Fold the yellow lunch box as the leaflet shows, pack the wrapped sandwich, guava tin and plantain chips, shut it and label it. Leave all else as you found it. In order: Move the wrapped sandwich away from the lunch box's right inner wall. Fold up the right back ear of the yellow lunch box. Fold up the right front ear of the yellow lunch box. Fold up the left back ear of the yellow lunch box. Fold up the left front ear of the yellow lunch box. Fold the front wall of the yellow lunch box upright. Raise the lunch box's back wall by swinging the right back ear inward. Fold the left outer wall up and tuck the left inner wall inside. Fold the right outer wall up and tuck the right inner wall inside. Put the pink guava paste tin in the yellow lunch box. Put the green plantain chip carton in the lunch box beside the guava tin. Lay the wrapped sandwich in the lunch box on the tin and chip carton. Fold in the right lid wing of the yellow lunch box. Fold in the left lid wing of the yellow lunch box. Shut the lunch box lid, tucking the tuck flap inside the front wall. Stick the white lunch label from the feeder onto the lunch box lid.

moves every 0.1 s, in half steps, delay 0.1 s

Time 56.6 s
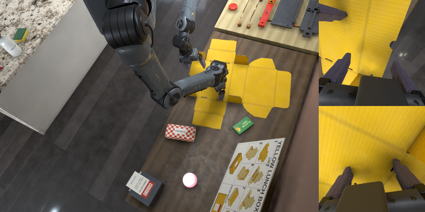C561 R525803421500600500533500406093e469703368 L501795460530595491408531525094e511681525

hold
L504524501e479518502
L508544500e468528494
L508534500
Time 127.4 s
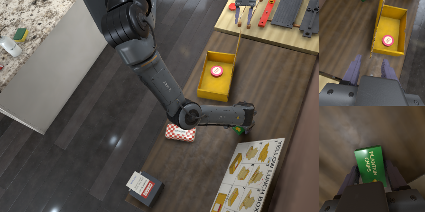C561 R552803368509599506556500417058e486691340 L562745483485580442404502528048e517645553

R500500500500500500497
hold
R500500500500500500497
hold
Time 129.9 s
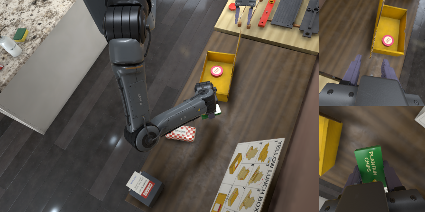C561 R510776384510599502521499402050e450690326 L561745483485580442404502528048e517645553

R505502598502514501500
R521502595500514500500
R531502594500514500500
R538504594500514500500
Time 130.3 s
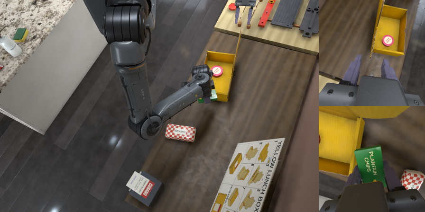C561 R512776405510599501510500401050e454698342 L561745483485580442404502528048e517645553

R538504592500516500500e553524571
R540502592501516498500
R536502585501514498500
R521502555
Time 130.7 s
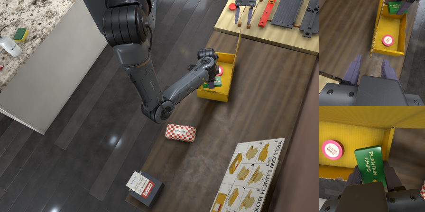C561 R520777425511599500499500400050e465702358 L562745483485580442404502528048e517645553

R505500516500502500500
hold
hold
R501540503
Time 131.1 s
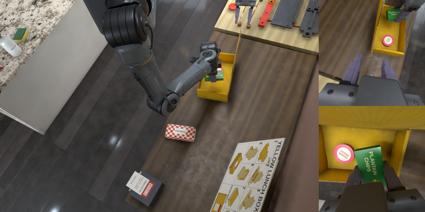C561 R521777430511599499496500400050e466703360 L561745483485580442404502528048e517645553

R502580501
R504592495
R503586497
R500566500
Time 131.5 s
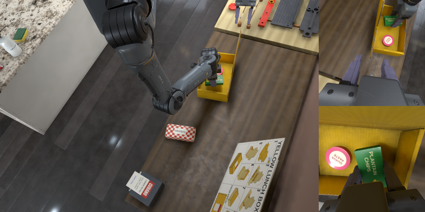C561 R522793430510599499496500400050e474701362 L562745483485580442404502528048e517645553

R499544502500500500512
R500522500
hold
R500500500
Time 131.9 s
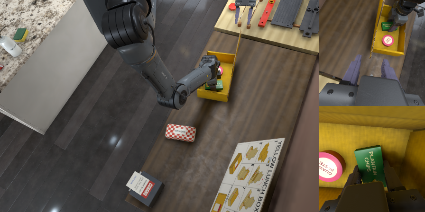C561 R522802430511599499496499400062e476701365 L562745483485580442404502528048e517645553

R498494499
R497456501501502503500
R497416501501506503500
R497402495501508503500e462504482
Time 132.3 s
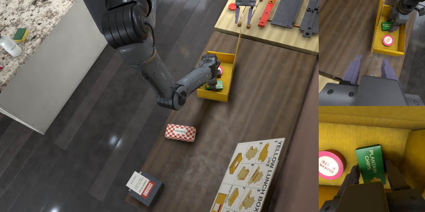C561 R522795430510600500495500400062e472702362 L562745483485580442404502528048e517645553

R494410486499508502530e455506490
R485436462499506502500e442506484
R472462435499506504500e434502471
R462482413499508504500
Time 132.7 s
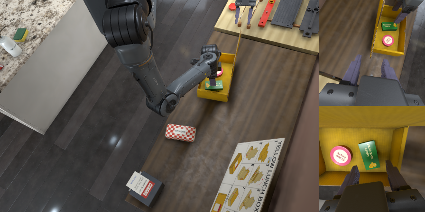C561 R519778424508600500490501401067e460703357 L562745484485580442404502528048e517645553

R460492406501508503500
R459498403501506503500
R457498405499506504500
R450498411499506504500e437474453
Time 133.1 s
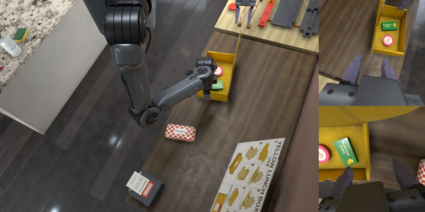C561 R511776404506600500485501401092e444699346 L561745483485580442404502528048e517645553

R440498418499508502500e442466446
R433500420499508502500e441460440
R427500427501506504500e445452436
R424500428501506504500e452442433
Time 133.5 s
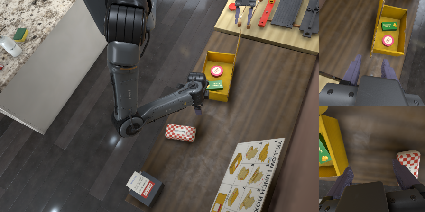C561 R498776385504600500479500402092e431690333 L561745483485580442404502528048e517645553

R424502428499508502500e457434430
R423504432499508502500e461432431
R423506438501506503500e469430440
R420522454501506503500e475438454
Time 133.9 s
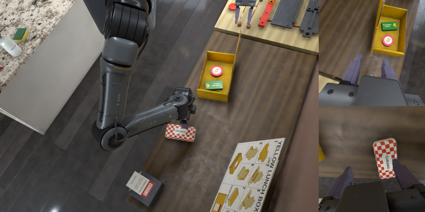C561 R479777368501600500474500404092e423675318 L561745483485580442404502528048e517645553

R421534471501506503500e480456471
R447526488499504502500
hold
R502500501
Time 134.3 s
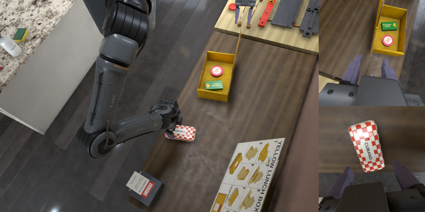C561 R468781364500600500471500404092e420669314 L561745483485580442404502528048e517645553

hold
R502504501
R519528500500496500500
R532554498500492500500
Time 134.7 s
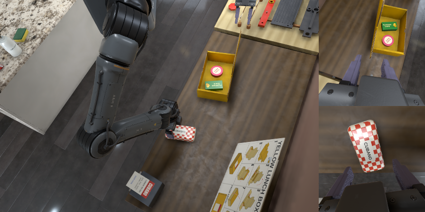C561 R468782364500600500471500404092e421672315 L561745483485580442404502528048e517645553

R530564499500492500500
R519560500
R509556499
R504550499500500500497
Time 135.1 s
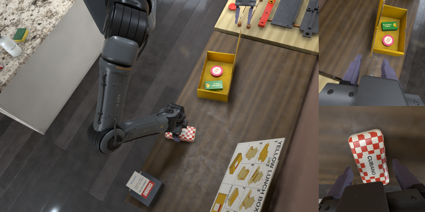C561 R474796364500600500475500403092e425680322 L562745483485580442404502528048e517645553

R500536500
R500520500500500500496
hold
hold
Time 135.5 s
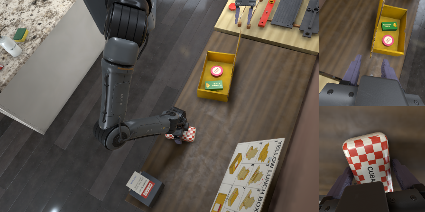C561 R474803363500600500475500403089e427683324 L562745483485580442404502528048e517645553

R500500500500500500497
R500500500
R500500500500500500497
hold
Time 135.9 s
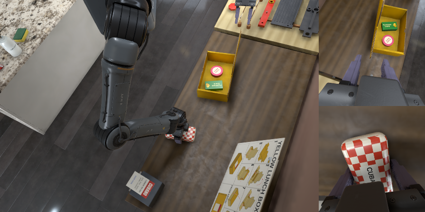C561 R474803363500600500475500403082e427683324 L562745483485580442404502528048e517645553

R500500500500500500497
hold
R500500500500500500497
hold
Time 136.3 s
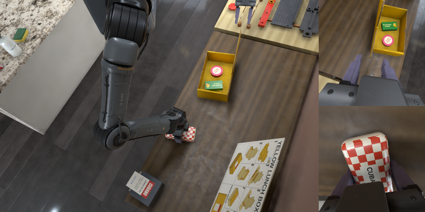C561 R474803363500600500475500403076e427683324 L562745483485580442404502528048e517645553

R500500500500500500497
hold
R500500500500500500497
hold
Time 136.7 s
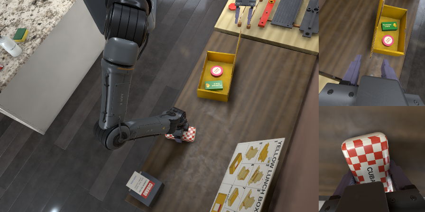C561 R474803363500600500475500403070e427683324 L562745483485580442404502528048e517645553

R501492503500498500500
R505458506500484500500
R510424509498470499497e507464458
R514406509496464499496e511460453
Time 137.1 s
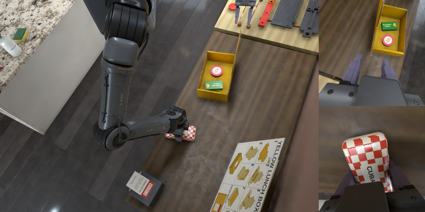C561 R475797365500600500483500401068e427679319 L561745484485580442404502528048e517645553

R517406514498464499500e510468461
R524422522498464499500
R536444532498464499500
R553470550498464499500
